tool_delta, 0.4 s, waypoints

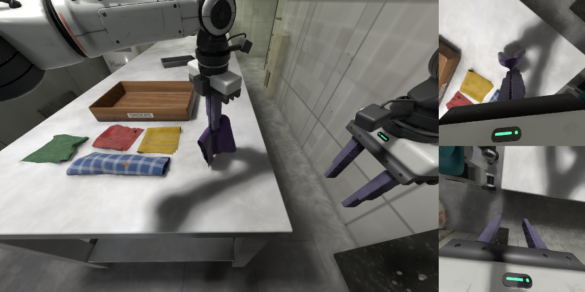R 275 300 169, 0 100 0, -1 0 100, 61. L -17 267 361, -2 99 13, 70 11 -71, 3. Base. Head 0 45. Camera 429, 0 71 71, 100 0 0

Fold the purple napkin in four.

R501501501500499500499 L518469503505505525503 E499500
